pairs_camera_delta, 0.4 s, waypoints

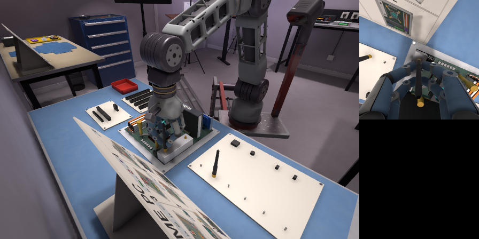R -37 55 540, 0 82 58, -93 -21 31, 9, tips 19 -13 147, 18 12 148, -18 9 147, -18 -9 147. Base. Camera 439, -1 -81 -59

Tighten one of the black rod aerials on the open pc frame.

position x=+6 y=+2 z=-3 rotation rx=+0.2 ry=+16.0 rz=+11.3 grip=-9 thumb thumb_x=+0 thumb_y=+14 thumb_z=-6 index index_x=+0 index_y=-21 index_z=-10 middle middle_x=+0 middle_y=-18 middle_z=-9 ring ring_x=+0 ring_y=+18 ring_z=-9 | base forward=+0 left=+0 turn_left=+0.0
